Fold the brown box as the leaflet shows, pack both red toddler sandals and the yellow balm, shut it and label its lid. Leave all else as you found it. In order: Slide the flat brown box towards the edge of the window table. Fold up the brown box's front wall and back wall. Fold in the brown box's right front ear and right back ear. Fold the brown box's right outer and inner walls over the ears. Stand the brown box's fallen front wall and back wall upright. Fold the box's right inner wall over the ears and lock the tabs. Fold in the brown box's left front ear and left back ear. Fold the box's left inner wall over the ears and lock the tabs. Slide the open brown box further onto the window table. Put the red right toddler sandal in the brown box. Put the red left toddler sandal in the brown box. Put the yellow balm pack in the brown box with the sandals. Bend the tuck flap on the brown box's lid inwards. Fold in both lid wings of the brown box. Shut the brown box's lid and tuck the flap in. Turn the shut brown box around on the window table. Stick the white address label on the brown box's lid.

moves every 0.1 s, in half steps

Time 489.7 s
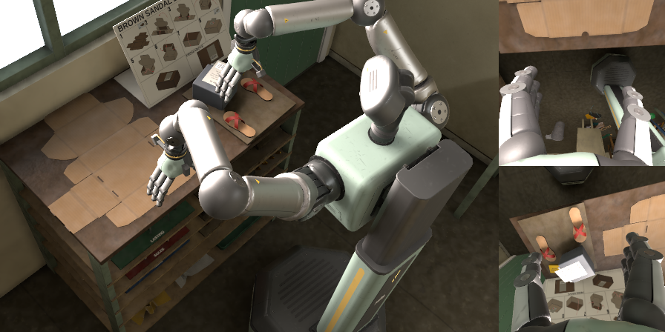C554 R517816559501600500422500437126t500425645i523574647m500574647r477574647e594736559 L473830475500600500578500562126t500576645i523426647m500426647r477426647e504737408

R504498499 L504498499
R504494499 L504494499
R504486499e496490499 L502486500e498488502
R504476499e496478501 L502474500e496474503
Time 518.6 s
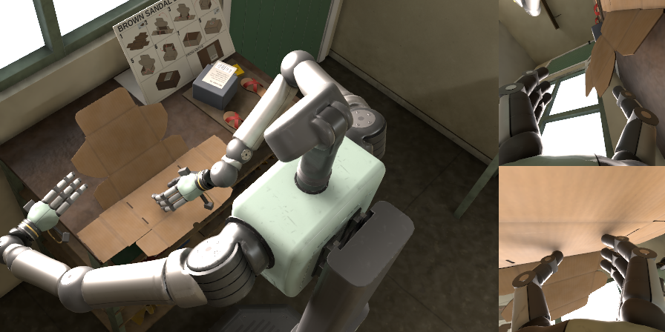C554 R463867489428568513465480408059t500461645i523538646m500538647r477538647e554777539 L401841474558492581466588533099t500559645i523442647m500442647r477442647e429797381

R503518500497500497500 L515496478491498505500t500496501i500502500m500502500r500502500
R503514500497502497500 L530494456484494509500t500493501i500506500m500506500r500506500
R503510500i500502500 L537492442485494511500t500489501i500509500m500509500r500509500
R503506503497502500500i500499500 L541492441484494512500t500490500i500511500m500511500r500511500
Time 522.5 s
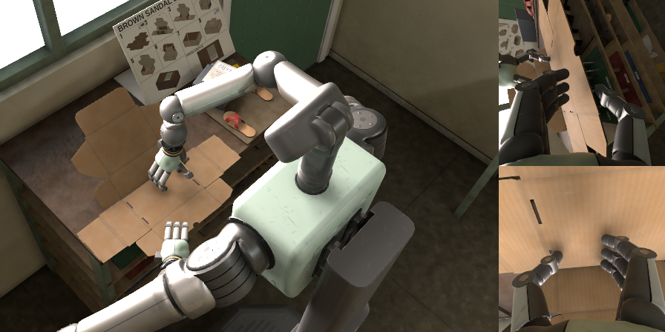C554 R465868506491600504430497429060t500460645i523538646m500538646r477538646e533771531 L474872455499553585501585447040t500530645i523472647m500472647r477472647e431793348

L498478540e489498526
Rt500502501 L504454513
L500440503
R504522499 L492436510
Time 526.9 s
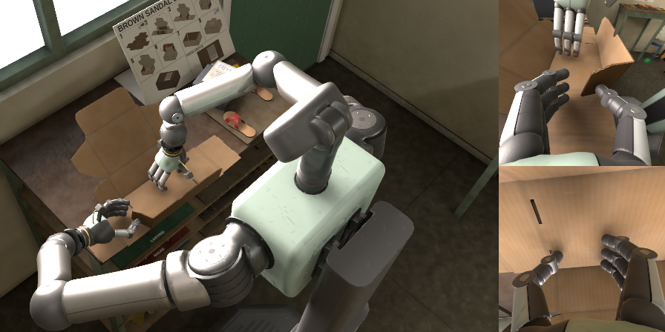C554 R465868506492600504429497429060t500460645i523538646m500538646r477538646e533771531 L439864467566537566571500429041t500531645i523472647m500472647r477472647e421781366

L528500542t500497500
Ri500505502 L536500543
L536500540
L505498509
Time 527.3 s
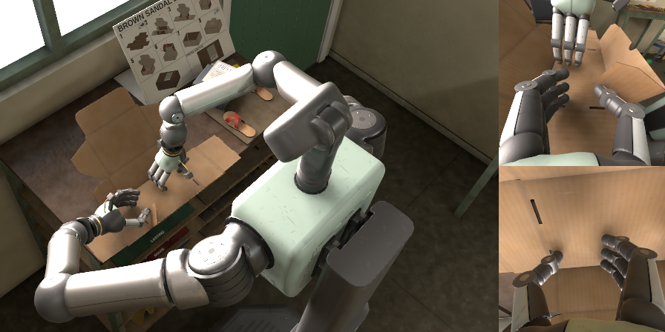C554 R465868506492600504429497429060t500460645i523538646m500538646r477538646e533771531 L445864475566537566571500429038t500528645i523472647m500472647r477472647e422783371

Ri500505503 L467498470
L463500466
Lt500501500
Rt500501500 L499500499
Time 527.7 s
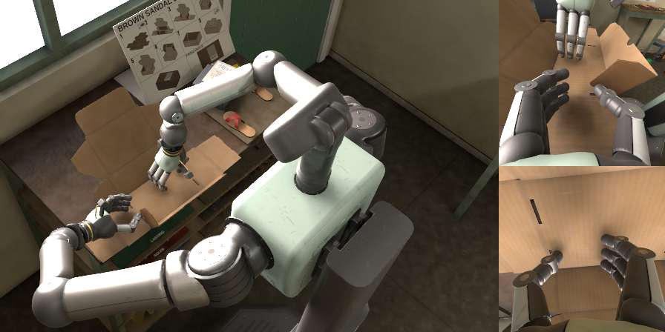C554 R465868506491600504429496429060t500460645i523537647m500538646r477538646e534771531 L440864470566537566571500429038t500528645i523472647m500472647r477472647e421782368

Rt500501500
Ri500506502 L500500500t500502500
L481500482
Ri500506501 L455500460t500502500
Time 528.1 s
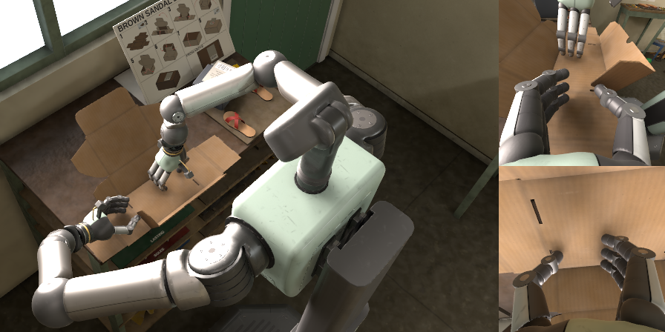C554 R465868506491600503429496429060t500461645i523538647m500538646r477538646e534771531 L438864469566537566571500429039t500529645i523472647m500472647r477472647e421782367

L425492463499490501500t500505500i500496500m500496500r500496500
L403484480497476503500t500507500i500492500m500492500r500492500e498486474
L392480488497468503500t500510500i500489500m500489500r500489500
L393480492497468503500t500501500i500499500m500499500r500499500
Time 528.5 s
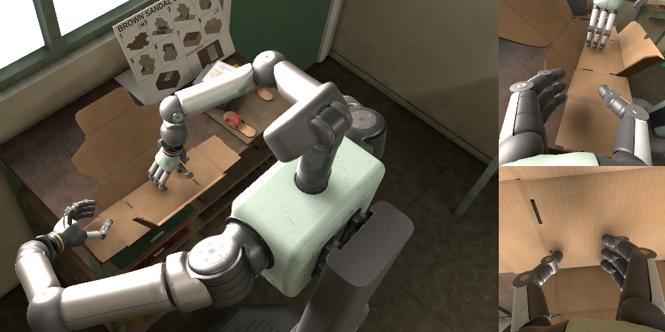C554 R465868506491600504429497429060t500460645i523538647m500538646r477538646e533771531 L418861463554539574581500441051t500535645i523466647m500466647r477466647e421779361

L409490518499474501500t500501500i500499500m500499500r500499500
L428502552500480500500t500503500i500498500m500498500r500498500
L440508571501484499500t500507500i500493500m500493500r500493500
L441510572501484499500t500511500i500490500m500490500r500490500
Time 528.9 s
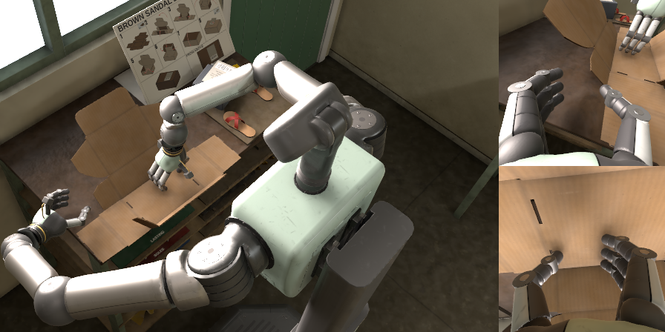C554 R465868506492600504429497429060t500461645i523538647m500538646r477538646e534771531 L397861473541539583590500456060t500539645i523462647m500462647r477462647e422784369

L442510570503484500500t500512500i500489500m500489500r500489500
L444510572504486499500t500501500i500500499m500500499r500500499
L485510576506492497500t500501500i500500499m500500499r500500499
Rt500499500 L535510579506502497500t500501500i500499500m500499500r500499500
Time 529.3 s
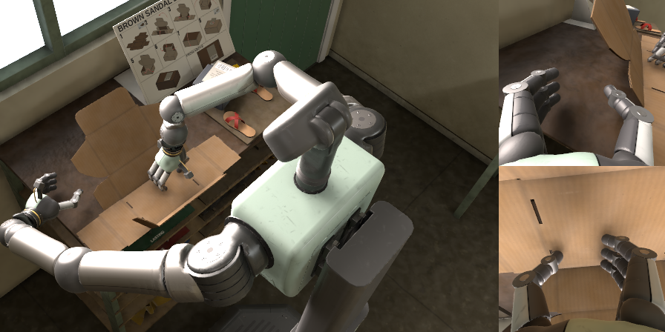C554 R465868506492600504429497429060t500461645i523538646m500538646r477538646e533771531 L389863487535536586593499463070t500545645i523457646m500457646r477457646e427791390

L558504542506510495500t500506500i500493500m500493500r500493500
L560498494506512492500t500510500i500490500m500490500r500490500
L554496461505514490500i500492500m500492500r500492500
L557496459503516489500
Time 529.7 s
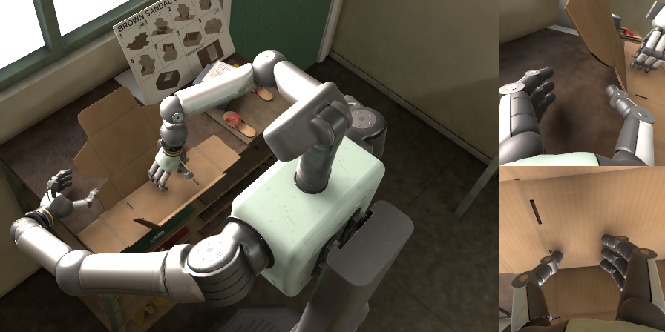C554 R465868506491600504430497429061t500460645i523538646m500538646r477538646e533771531 L403864488546530584588495453085t500551645i523448647m500448647r477448647e427792389

L559502476503518489500t500507499
L551496500502520487500t500506499
L550496511502522487500
R506524500t500501501 L549496512502522487500
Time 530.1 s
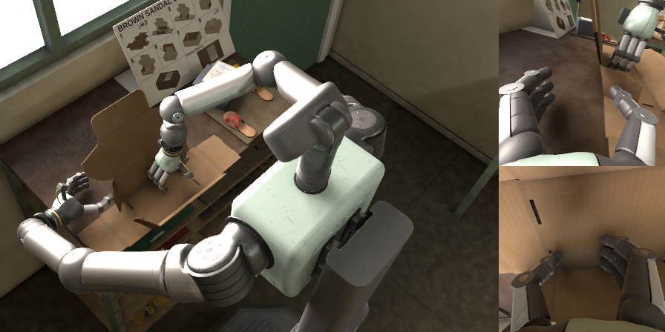C554 R465868506491600503430496429061t500460645i523538646m500538646r477538646e534771531 L412863487558524578581489442088t500554645i523447647m500447647r477447647e428794391

L546500521502520490500t500505500e527518559
R506522500i500507502 L538502533503516494500e540522577
L537502537503516497500e562528601
L530498530503512497500e560526581
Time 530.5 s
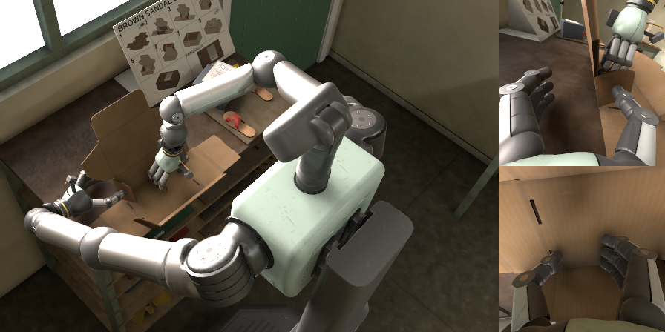C554 R465868506492600504430497429060t500460645i523538646m500538646r477538646e533771531 L422863493571518568570486430093t500558645i523447647m500447647r477447647e437798407

L519498515t500500501e531516537
Lt500499500e511506509
Lt500498500
Lt500498500
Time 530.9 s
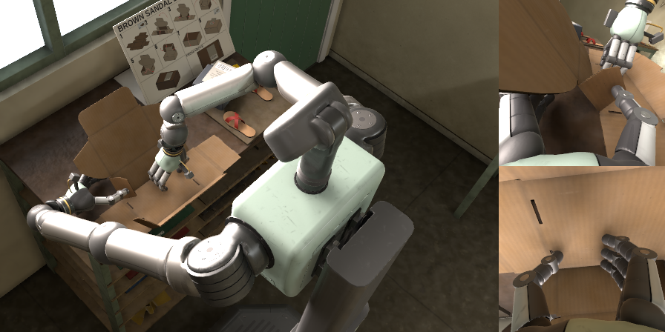C554 R465868506492600504430497429060t500461645i523538646m500538646r477538646e533771531 L423863494572518568570486430092t500557645i523447647m500447647r477447647e440800411

Rt500499500i500506502 Lt500498500
Lt500498500
Lt500498500
Lt500498500
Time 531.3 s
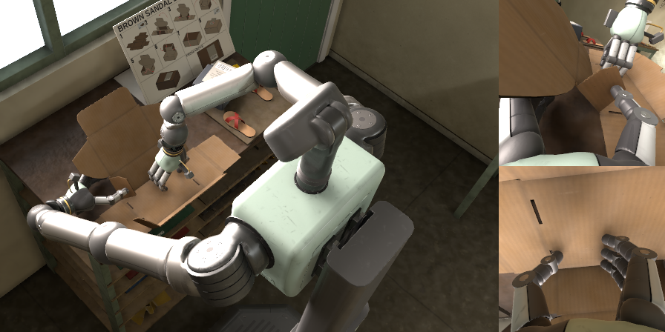C554 R465868506491600504430496429060t500461645i523538647m500538646r477538646e534771531 L423863494572518568570486430090t500556645i523447647m500447647r477447647e440800411

Lt500498500
hold
Ri500506502 Lt500498501
Rt500499501
